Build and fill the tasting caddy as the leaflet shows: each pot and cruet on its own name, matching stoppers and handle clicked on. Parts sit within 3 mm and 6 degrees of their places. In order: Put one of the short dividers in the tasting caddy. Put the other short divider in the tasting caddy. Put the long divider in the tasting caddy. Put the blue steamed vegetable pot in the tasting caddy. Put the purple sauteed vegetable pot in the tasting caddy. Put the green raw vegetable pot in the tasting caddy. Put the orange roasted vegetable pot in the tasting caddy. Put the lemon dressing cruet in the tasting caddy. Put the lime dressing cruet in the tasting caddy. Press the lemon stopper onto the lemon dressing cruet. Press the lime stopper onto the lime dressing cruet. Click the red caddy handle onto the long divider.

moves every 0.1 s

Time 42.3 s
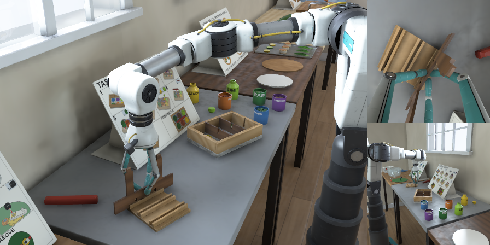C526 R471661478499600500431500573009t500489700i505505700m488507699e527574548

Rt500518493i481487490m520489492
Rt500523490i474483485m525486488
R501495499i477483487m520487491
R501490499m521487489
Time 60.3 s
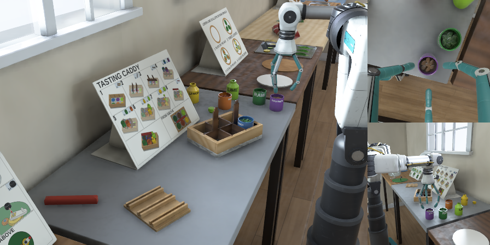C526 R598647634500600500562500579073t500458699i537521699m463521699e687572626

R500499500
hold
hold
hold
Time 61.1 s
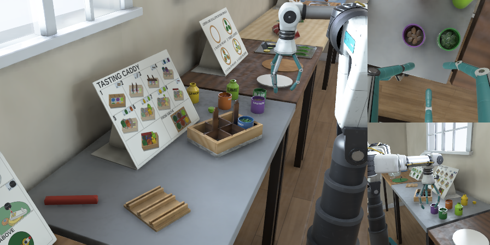C526 R598647634500600501562500579073t500458699i537521699m463521699e686572626

hold
hold
R499494498
R498488498
R492479496
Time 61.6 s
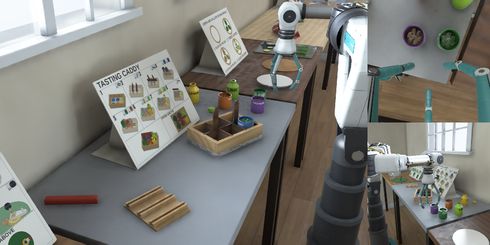C526 R597646634500600501562500579073t500458699i537521699m463521699e686572626

R485474494e485498512
R475476492e477500519
R467483490
R461496489
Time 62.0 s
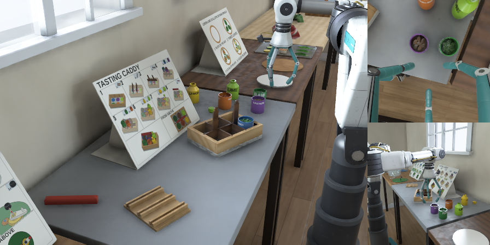C526 R591639633500600501562500579073t500458699i537521699m463521699e680571631

R458508488
R461516489
R468519491
R477516494500501500500
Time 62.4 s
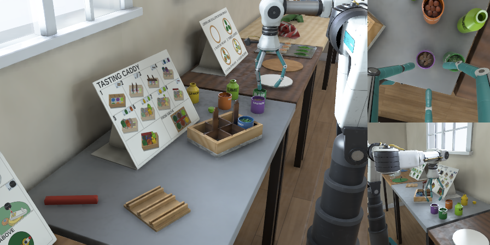C526 R579642630500600501562499579073t500458699i537521699m463521699e667569639

R484513495
R490509496
R494507497
hold
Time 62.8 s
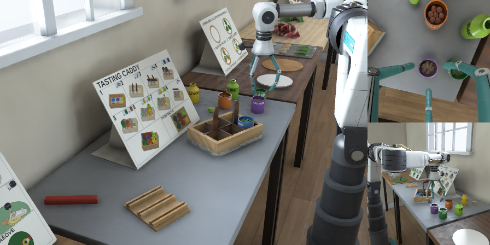C526 R575646629500600501562499578073t500458699i537521699m463521699e662569642

hold
hold
hold
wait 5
R501503498e504504498
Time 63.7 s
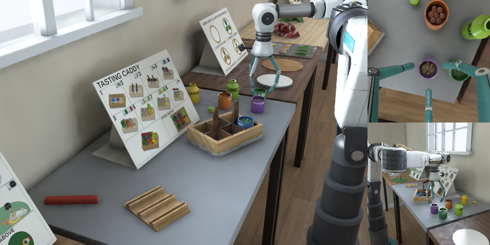C526 R575647629500600501562499578073t500458699i537521699m463521699e662569642

R502508498
R502515498499499501500
R501520499
R501521499
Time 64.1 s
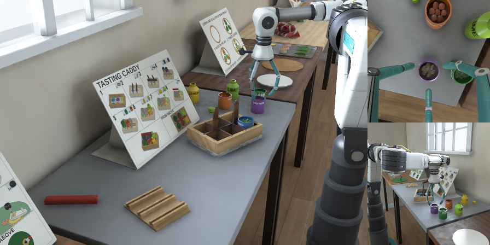C526 R575652628500600500562500579073t500458699i537521699m463521699e663569642

R501519499500500500500t500503500i498499500m502499500
R500515498t500508500i493496500m507496500
R500510498t500512500i490495500m510494500
R500506499t500501500i499500500m501500500
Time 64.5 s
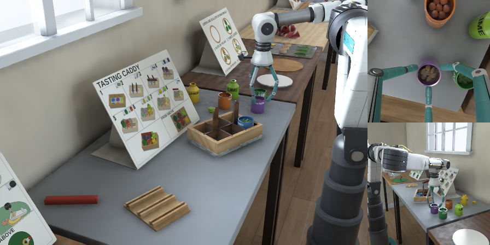C526 R575657628500600500562500579055t500467699i530517699m471517699e662569642

Rt500508498i490495498m510495498
R501500499t500518496i479488495m522488494
Rt500528492i466480489m534480488
Rt500527492i467481488m533480488
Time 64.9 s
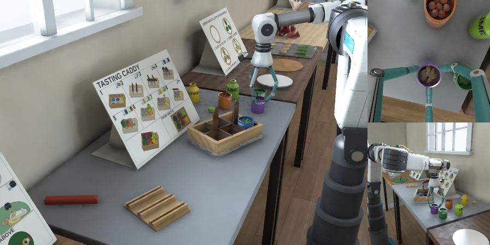C526 R575657628500600500562500579049t500470698i527516698m474516698e661569642

hold
Ri468480488
R500495497t500525493
R500490495
R498484488
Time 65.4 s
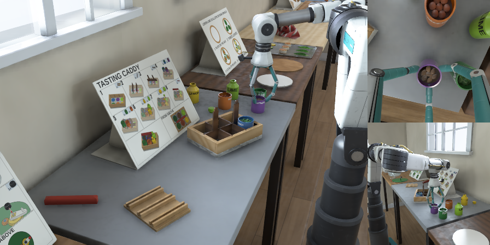C526 R575657628500600500562500579048t500470698i527516698m474516698e662569642

R496478479
R492471466e490502504
R490465455e481502508
R489461446e472502510
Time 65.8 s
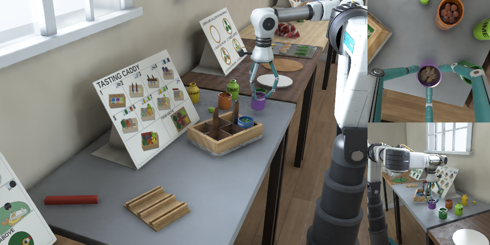C526 R573649620500600500562500579048t500470698i527516698m474516698e658569644

R489459441
R489460438
R489461436
R488464435
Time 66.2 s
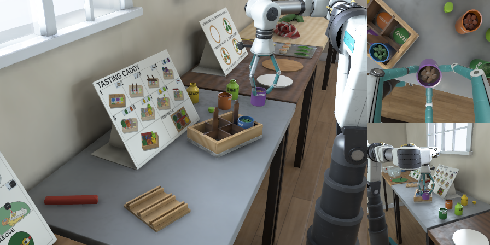C526 R569637602500600500562500579048t500470698i527516698m474516698e644568648

R486467434
R483472433i467481488
R478478432
R472487435e408482491
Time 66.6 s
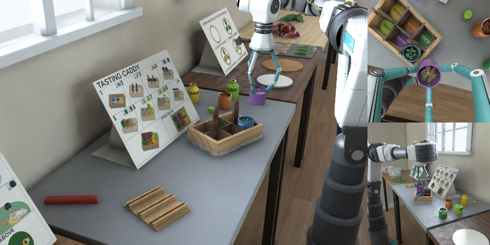C526 R564628581500600500562500579048t500470698i527516698m474516699e617562650

R466497440e412483484
R460508449
R457517458
R460523469
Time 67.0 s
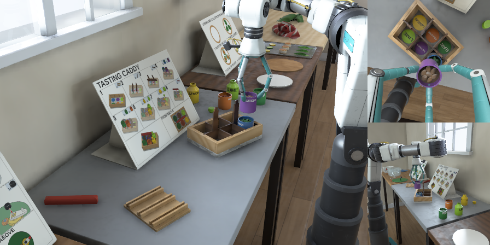C526 R552629565500600500562500579048t500470698i527516698m474516699e589557644

R467525479
R478522488
R487518493
R493513496
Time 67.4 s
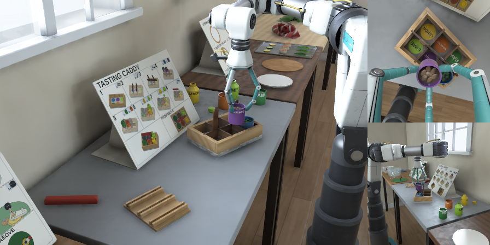C526 R543637559500600500562500579048t500470698i527516698m474516699e579560640

R497510498
hold
hold
hold
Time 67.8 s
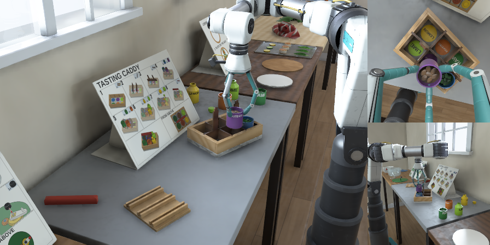C526 R542639559500600500562500579048t500470698i527516698m474516699e578561640

hold
R499501500
R497504501
R496507501
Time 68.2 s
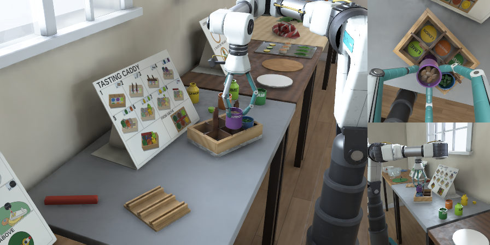C526 R541640560500600500562500579048t500470698i527516698m474516699e578561640

R497510501
R499512500501500500500
R500515500
R500519499
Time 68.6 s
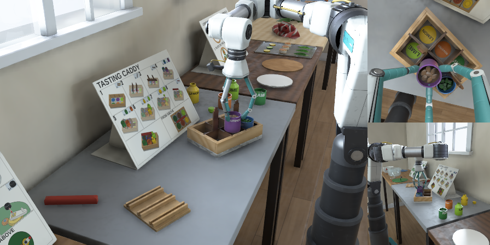C526 R541645560500600500562500579048t500470698i527516698m474516699e578563639

R500522499
R501522498e502507502
R501518499
R501513499
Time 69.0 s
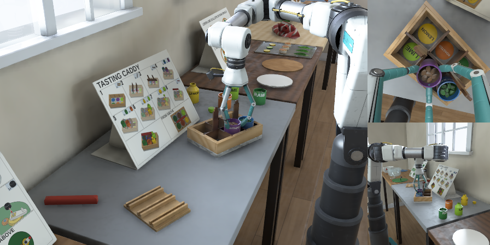C526 R541652560500600501562500579048t500470698i527516698m474516699e577566639

R501509499t500519496i474486492m525484492
R501505498t500506499i491495498m508494498
R501503498t500499500i501500500m499500500
Rt500499500m499501500
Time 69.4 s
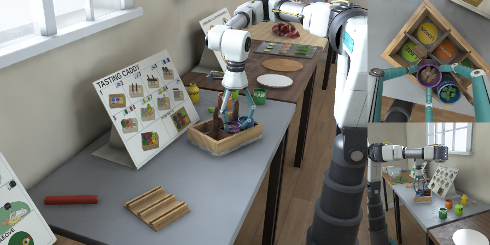C526 R541653560500600501562500579052t500468698i528517699m472517699e577566639

Rt500499500i501501500m499501500
Rt500498500i501501500m499501500
Rt500495500i504502500m496502500
Rt500495500i505502500m496502500
Rt500496501i504501501
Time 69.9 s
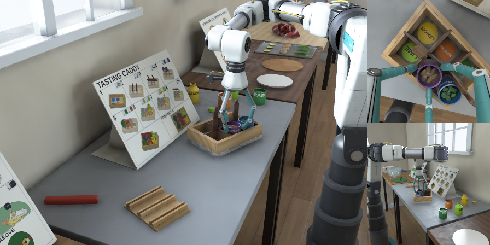C526 R541654560500600500562500579061t500464698i532519699m469519699e577567639

Rm498500501
Rt500499501
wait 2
R501493499
R501487499
R501481500
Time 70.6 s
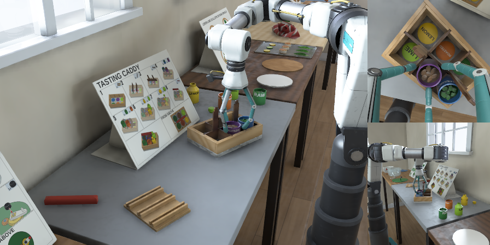C526 R541653560500600500562500579065t500461700i534520699m467519700e577566639

R502478502
R503474509
R504470518t500497500i502501500m498502500
R507463530t500496500i503502500m496502500
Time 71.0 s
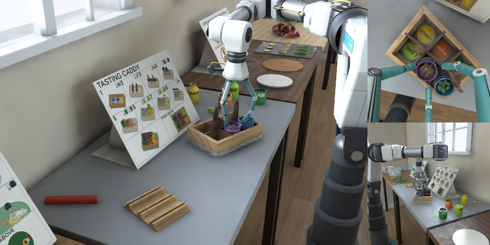C526 R541645563500600500562500579066t500461700i534520699m466519700e580564641

R509458541
R514457550m498501500
R518461557t500499500
R523470562
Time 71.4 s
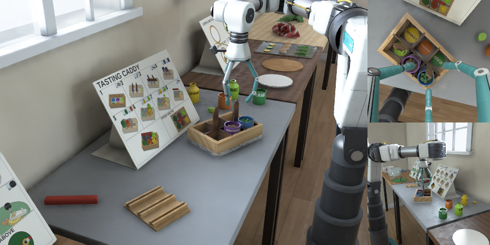C526 R544633577500600500562500579072t500457700i537521699m463521700e598561647

R526478565
R530488566
R532495567
R534502566
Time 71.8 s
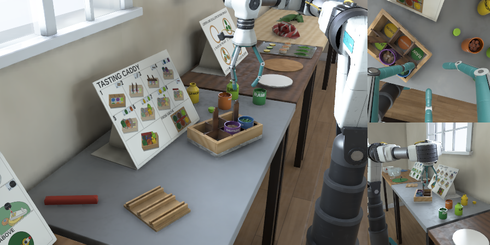C526 R553628598499600500562501579073t500457700i537521699m463521700e623564651

R535505566e580515491
R536509565
R536511565
R536513564
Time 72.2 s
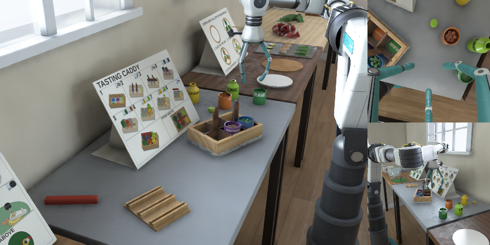C526 R563630619500600500562500579073t500457700i537521699m463521700e647568647

R536515564
R535519561
R533522558
R528524549
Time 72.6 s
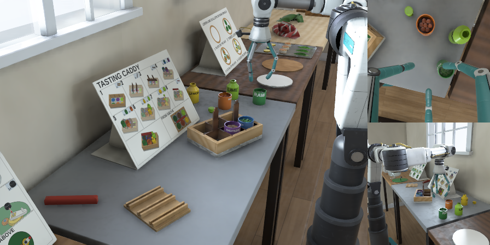C526 R574636639500600500562500579073t500457700i537521699m463521700e663568642

R522524538
R515522525
R509519515
R504515507
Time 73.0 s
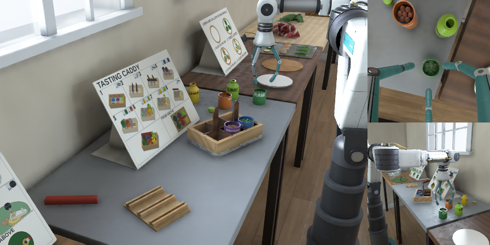C526 R580644649500600500562500579073t500457700i537521699m463521700e668568639

R502510503
hold
R501502499
hold
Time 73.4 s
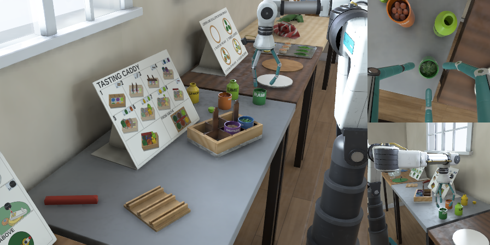C526 R580646650500600500562500579073t500457700i537521699m463521700e669568639

hold
hold
R500504499
R500509499
R500516499
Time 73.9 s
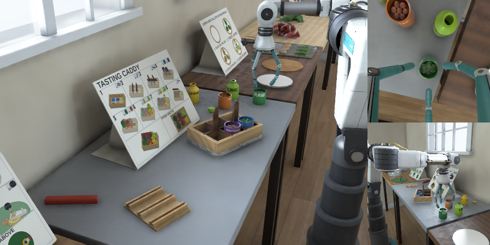C526 R580648650500600500562500579073t500457700i537521699m463521700e668567639

R500521499
R500522499
R500520499t500503500i498499500m503499500
R500515499t500508500i493496500m507496500
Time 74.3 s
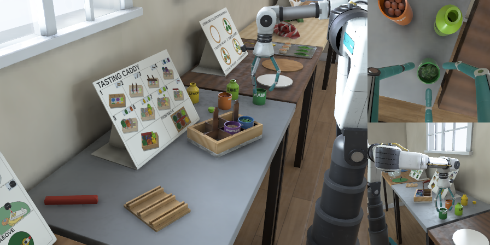C526 R580655650500600500562500579072t500458700i536521699m464521700e668567639

R500511499t500512500i490494500m511494500
Rt500504499i494497499m506497499
Rt500513497i483490496m517490496
Rt500523494i473484491m528483491
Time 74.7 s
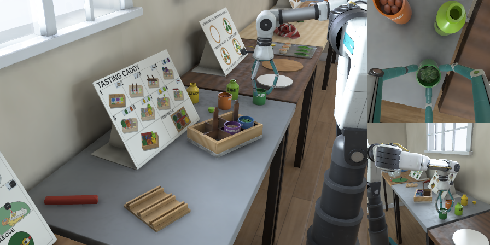C526 R580657650500600500562500579052t500467699i527516699m472516699e667567640

Rt500528492i466480488m534480487
Ri467481488
hold
hold
R500494498m534480487
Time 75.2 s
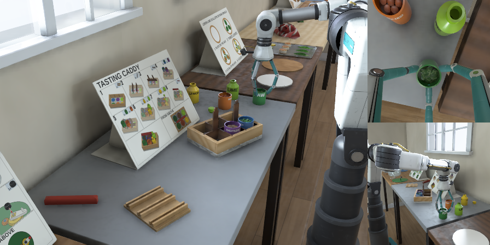C526 R580658650500600501562500579049t500469698i526516699m473516699e667567640

R500487497e502502499
R497475492e502503499
R492466485e498503501
R485460472e492501504
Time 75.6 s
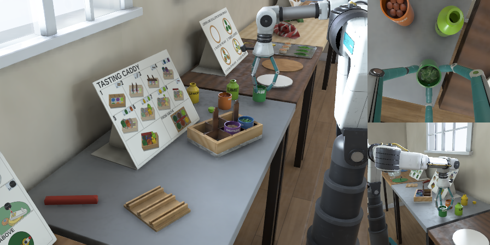C526 R579652649500600501562500579049t500469698i526516699m473516699e667568639

R477459460e483499509
R472462450e474499513
R468466445e464500516
R467469441
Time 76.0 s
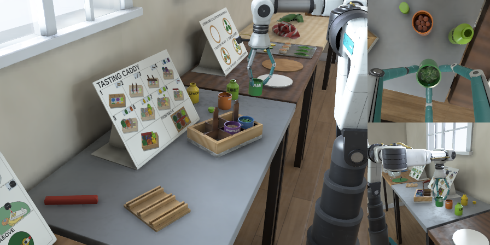C526 R571641636499600501562500579049t500470698i526516699m473516699e660567643

R466471440
R466475439
R465480438
R465490437
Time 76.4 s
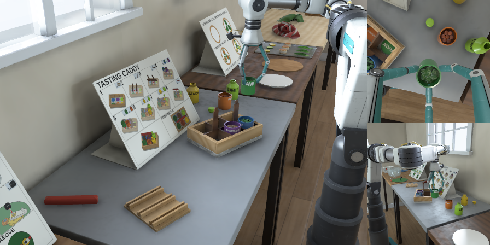C526 R560633617500600501562499579049t500470698i526516699m473516699e643566648

R464499437
R466508438
R468513442
R473515450
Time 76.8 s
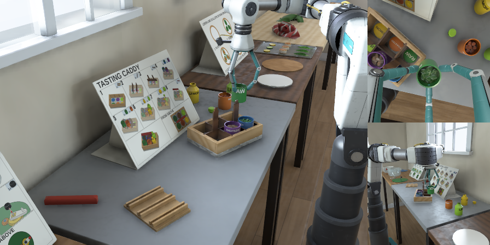C526 R549634599500600501562499579049t500470698i526516699m473516699e620566650

R478514459e456500497
R485512470
R489508478
R494506485
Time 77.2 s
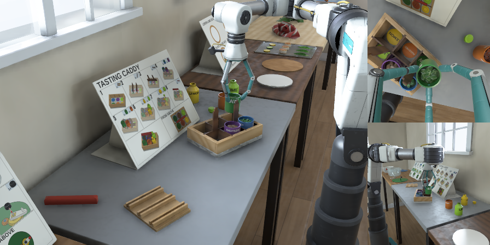C526 R543639588500600501562499579049t500470698i526516699m473516699e606566649

R496503490499500501500
R498502494
hold
hold
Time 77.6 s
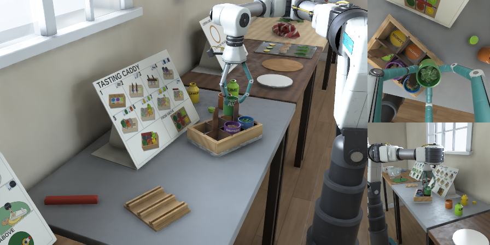C526 R542640585500600500562500579049t500470698i526516699m473516699e604567649

hold
Rt500525493i466481487m534481487
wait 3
R503500497
R505502495501501500500
R505506494
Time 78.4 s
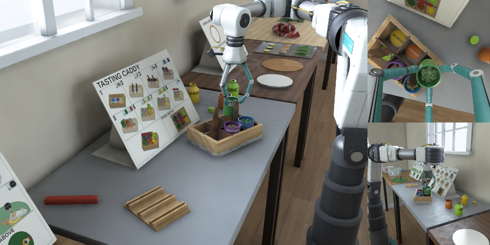C526 R542640585499600500562500579049t500470698i526516699m473516699e604567649

R504509495
R503512496500500499500
R502515498
R502518498
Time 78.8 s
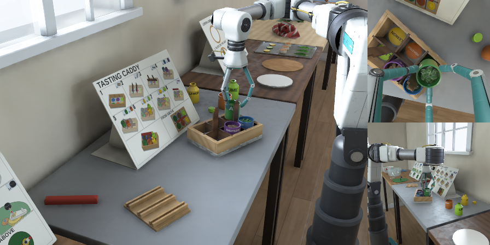C526 R543644584500600500562500578049t500470698i526516699m473516699e603568649

R501521499
R501521499
R501518499
R500513499
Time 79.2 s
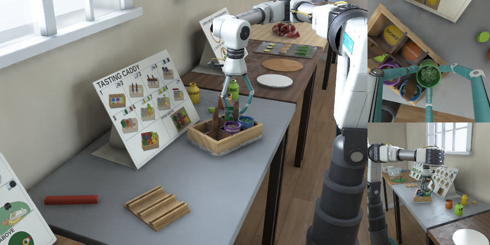C526 R543651584500600500562500578049t500470698i526516699m473516699e603570648

R501509499t500518495i475485491m527486491
Rt500506499i491495498m509495498
R501502498t500499500i500501500m499500500
Rt500499500i501501500m499500500
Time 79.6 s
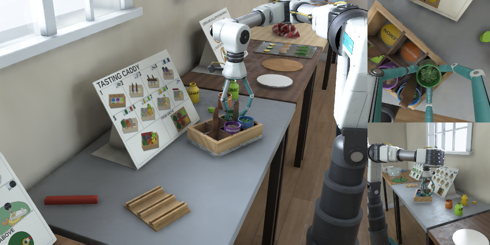C526 R543653584500600500562500578051t500468698i527517699m472517699e603571648

Rt500499500i501501500m499501500
Rt500498500i501501500m499501500
R501499499t500495500i504502500m496502500
Rt500495500i505502500m496502500
Rt500497501
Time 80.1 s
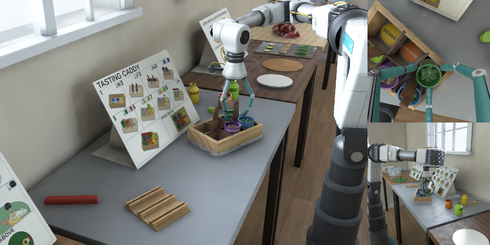C526 R543654584500600500562500578061t500463698i531519699m468519699e602571648

Rt500499501
Ri501500501
Rt500499500m499500500
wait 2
R501494499
R501488499
R501483500
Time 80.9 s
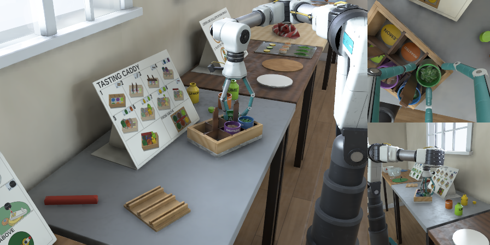C526 R543653584500600500562500578065t500461699i534520700m467519699e603570648

R501481502
R500483511500501500500
R500487522501502500500
R500489537501504500500
